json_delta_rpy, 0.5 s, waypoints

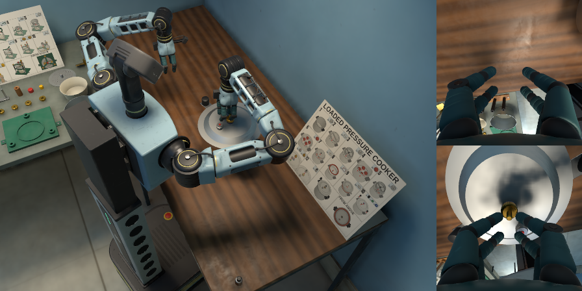R 361 -70 236, -7 4 -100, -48 -88 0, 18, tips 18 -17 132, 19 18 131, -19 16 131, -19 -17 131. L 363 296 233, 0 0 -100, -41 -91 0, 39, tips 18 28 131, 19 -28 131, -19 -27 131, -19 27 131. Base. Camera -290 -797 1282, 40 47 -78, 76 -65 0

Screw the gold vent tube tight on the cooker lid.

{"right": {"position": {"x": -1.2, "y": -1.3, "z": -0.2}, "rotation": {"roll": 0.0, "pitch": 0.0, "yaw": 4.1}, "grip": 0.08, "thumb": {"thumb_x": 0.0, "thumb_y": 6.0, "thumb_z": -1.0}, "index": {"index_x": 0.0, "index_y": -5.0, "index_z": 0.0}, "middle": {"middle_x": 0.0, "middle_y": -5.0, "middle_z": 0.0}, "ring": {"ring_x": 0.0, "ring_y": 4.0, "ring_z": 0.0}}, "left": {"position": {"x": 0.1, "y": -0.1, "z": -0.1}, "rotation": {"roll": 0.1, "pitch": 0.0, "yaw": 0.0}, "index": {"index_x": 0.0, "index_y": 0.2, "index_z": 0.0}, "middle": {"middle_x": 0.0, "middle_y": 0.2, "middle_z": 0.0}, "ring": {"ring_x": 0.0, "ring_y": -0.1, "ring_z": 0.3}}, "base": {"forward": 0.1, "left": -0.1, "turn_left": 0.0}}
